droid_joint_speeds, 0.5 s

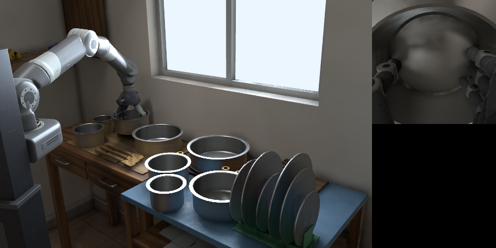R joints 11 66 7 57 -26 67 -97, 773 -97 77, 0 0 -100, 27 96 0, 118, tips 0 -70 178, 30 62 180, 0 71 179, -30 61 180. Torso joints 788. Base. Camera -953 -818 721, 91 23 -34, 23 -97 -4

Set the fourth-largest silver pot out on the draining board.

[0.00, 0.05, 0.00, -0.02, 0.00, -0.03, 0.01, 0.00, 0.000, 0.000, 0.000, 0.000, 0.000, 0.000, 0.000, 0.000, 0.000, 0.000, 0.000, 0.000, 0.000, 0.000, 0.000, 0.000]
